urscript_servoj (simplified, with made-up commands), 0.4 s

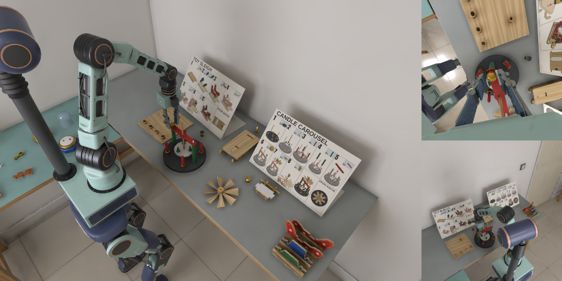R joints -27 16 -16 118 6 47 -80, 426 92 185, -1 0 -100, 100 -4 -1, 36. Torso joints 390. Base. Camera -142 -784 1148, 47 50 -73, 73 -68 0
servoj([-0.4768, 0.2868, -0.2851, 2.0551, 0.1126, 0.8222, -1.4027])
rq_move(188)
set_torso([0.390])
set_base([0.000, 0.000, 0.0000])

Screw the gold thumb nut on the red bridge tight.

servoj([-0.3881, 0.2763, -0.1833, 2.0604, 0.0732, 0.8138, -2.0978])
rq_move(218)
